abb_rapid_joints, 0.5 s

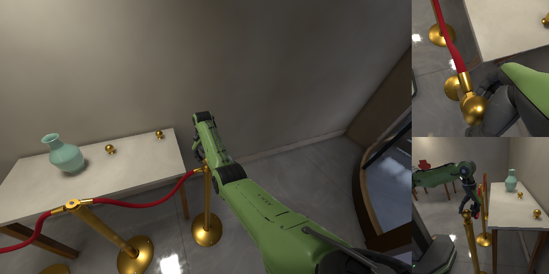R joints 52 -1 49 -100 -41, 606 -170 946, -45 -39 -80, 60 54 -59, 58, tips 15 10 125, 24 83 125, 6 84 126, -10 40 66. Torso joints 785. Base. Camera 131 -24 1547, 71 -21 -67, -28 -96 0
MoveAbsJ [52.1,-0.9,48.6,-100.4,-40.8], vmax, fine, tool0;
g_MoveTo 58.1;
Set_thumb [15.1,10.3,124.6];
Set_index [24.2,83.2,125.4];
Set_middle [6.1,83.5,125.6];
Set_ring [-9.7,40.1,66.0];
Set_torso [784.5];
Set_base [0.0,0.0,0.0];

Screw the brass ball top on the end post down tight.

MoveAbsJ [44.5,-3.2,63.4,-108.2,-104.9], vmax, fine, tool0;
g_MoveTo 57.8;
Set_thumb [15.0,10.2,124.6];
Set_index [23.8,84.0,125.1];
Set_middle [6.0,84.3,125.3];
Set_ring [-9.7,40.3,65.4];
